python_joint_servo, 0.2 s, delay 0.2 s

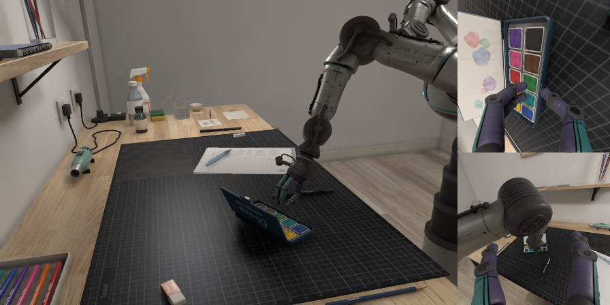R joints 138 30 67 140 -5 29 44, 237 85 1082, 32 94 -12, 95 -32 0, 83, tips 0 -50 96, 8 49 97, -8 49 97. L joints 114 -7 -31 108 16 5 53, 328 377 781, 18 54 -82, -25 -78 -57, 16, tips 0 14 96, 8 -13 96, -8 -13 96. Torso joints 248. Camera 22 1025 1161, 53 -77 -34, -83 -56 -4
right.servo_j([2.408, 0.522, 1.178, 2.441, -0.095, 0.501, 0.770])
right.gripper.move(0.083)
right.move_thumb(0.000, -0.050, 0.096)
right.move_index(0.008, 0.049, 0.097)
right.move_middle(-0.008, 0.049, 0.097)
left.servo_j([1.983, -0.128, -0.538, 1.885, 0.278, 0.082, 0.924])
left.gripper.move(0.016)
left.move_thumb(0.000, 0.014, 0.096)
left.move_index(0.008, -0.013, 0.096)
left.move_middle(-0.008, -0.013, 0.096)
torso.move(0.248)

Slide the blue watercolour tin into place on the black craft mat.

left.servo_j([1.926, -0.102, -0.520, 1.852, 0.281, 0.114, 0.924])
left.move_index(0.008, -0.014, 0.096)
left.move_middle(-0.008, -0.014, 0.096)
